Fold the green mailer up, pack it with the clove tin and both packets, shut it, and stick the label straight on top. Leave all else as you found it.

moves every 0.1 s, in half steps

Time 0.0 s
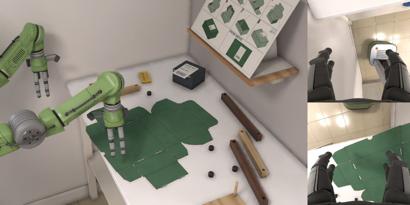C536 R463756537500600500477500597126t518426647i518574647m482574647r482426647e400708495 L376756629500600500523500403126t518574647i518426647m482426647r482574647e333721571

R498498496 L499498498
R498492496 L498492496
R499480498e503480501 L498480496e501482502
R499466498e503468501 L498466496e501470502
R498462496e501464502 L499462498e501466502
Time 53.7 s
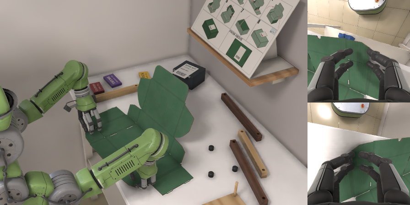C536 R486774506478593530446462575005t518485645i518505641m482506641r482482645e432733454 L436774575522593470445537575033t518527648i518478647m482478647r482530649e368735542

R495468503531500520500t500499500i500509503m500509503r500503499 L502468495470500477500t500492498r500487497
R492468506533500523500m500510504e521494489 L504466491467500477500t500491497i500506498m500506498r500487496
R491466509534498525500t500497501i500509503m500509503r500501500e521496489 L507464487465502478500t500489496i500509497m500509497r500485495
R490464515533498523500t500498501i500506502m500506502r500501500 L510464481467502477500t500491497r500486496e498494517
R485466519530500523500i500505502m500504502r500502501 L515466474468500478500
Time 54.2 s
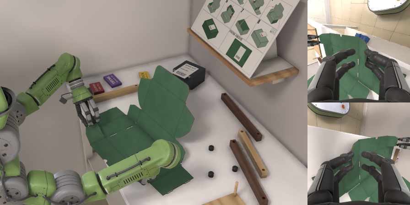C536 R485765508462576553455435562017t518482645i518515644m482516644r482479645e436730451 L437764574538577448455564562017t518518644i518485644m482485644r482522645e366731547

R478468527526500520500m500503501 L522470465471500479500t500497500i500503499m500503499r500492499
R473470535523500517500t500498501i500503501m500503501r500501501 L525472462475500482500t500498500i500504499m500503499r500493499
R467476540518498513500r500499501 L528478458481500485500t500508504i500491503m500491503r500506503
R466484543515500510500t500497501i500504501m500504501r500497501 L528484455485500490500t500508503
R464494544 L529496453
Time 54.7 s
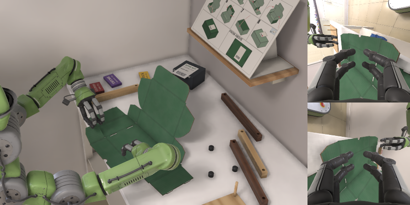C536 R478758518453560564465420549023t519480646i518519646m482520646r482480646e435730451 L444758564547560435464580548023t518520646i518482646m482482646r482519646e366733545

R466506543503500501500 L530504455499500498500t500502500
R472510533 L524508465
R483508520499500498500 L515508476503500501500
R496500502500500500500 L500500496500500500500
R509490484503500501500 L487490514
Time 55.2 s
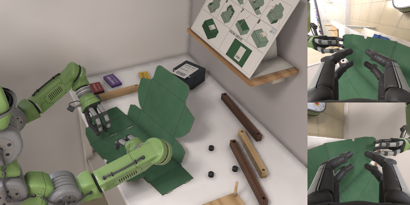C536 R473759525453560565465420549027t519478646i518522647m482522646r482478647e432732453 L449759557547560435465580549028t518522646i518478647m482478647r482522647e367735542

R529482457504500503500 L468484542496500497500
R546482433 L451484565
R554498417497502495500 L439498577505498502500
R548516416492506489500 L439514573514494504500
R529524435494514480500 L451522549521486500500
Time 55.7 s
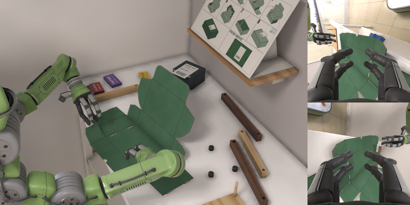C536 R484758509456561565464421550027t519478646i518522647m482522646r482478647e437729448 L438758572548562438464579550028t518522646i518478647m482478647r482522647e364731548

R511524460498522474500 L467524522526478493500
R497524477503528471500 L475524504526474489500
R496520484504526473500 L480522501526474489500
R498514492501516481500 L489514501516482492500
hold
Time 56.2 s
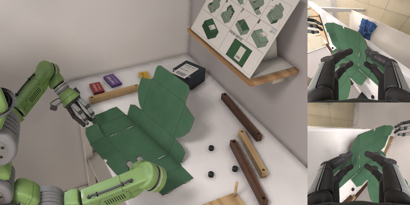C536 R486764502483568572458429557027t519478646i518522647m482522646r482478647e422738443 L432764576563568462459571557028t518522646i518478647m482478647r482522647e355740535

hold
hold
hold
hold
R494496497 L495498496
